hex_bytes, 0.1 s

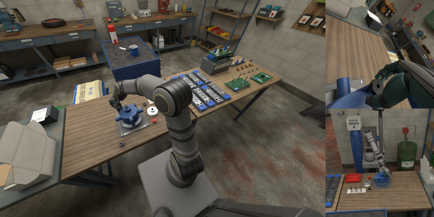R -283 529 437, 2 100 -1, -90 2 44, 38, tips 13 14 105, 20 65 106, 6 65 105. Base. Camera 659, 0 78 63, 100 0 0

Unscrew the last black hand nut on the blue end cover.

8008008007F680DA0184F800800800800800800800800800800800800
